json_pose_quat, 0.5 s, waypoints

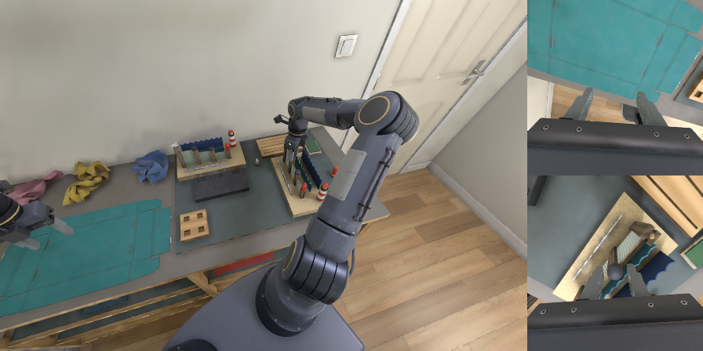R 442 -497 145, 0 0 -100, 39 -92 0, 36. L 544 299 217, 0 0 -100, -10 -99 0, 67. Base. Head -36 51. Camera 35 -46 747, 51 -37 -78, -59 -81 0
{"right": {"position": [0.442, -0.497, 0.145], "rotation": [0.001, -0.980, -0.197, -0.001], "gripper": 0.036}, "left": {"position": [0.544, 0.299, 0.217], "rotation": [0.002, 0.999, -0.052, -0.002], "gripper": 0.067}, "base": [0.000, 0.000, 0.000], "head": [-0.630, 0.891]}

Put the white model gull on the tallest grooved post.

{"right": {"position": [0.444, -0.495, 0.169], "rotation": [0.001, -0.982, -0.188, -0.001], "gripper": 0.044}}
